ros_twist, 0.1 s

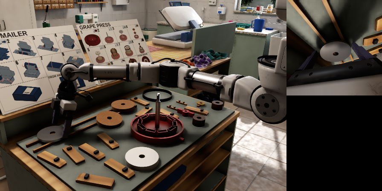R 897 262 925, 8 27 -96, -97 25 -1, 110. Base. Camera 94 712 1412, 61 -70 -37, -75 -66 2

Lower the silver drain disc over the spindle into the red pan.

twist: {linear: {x: 0.017, y: 0.039, z: -0.015}, angular: {x: 0.00, y: 0.00, z: 0.00}}
gripper: {position: 0.110}
cmd_vel: {linear: {x: 0.000, y: 0.000}, angular: {z: 0.00}}
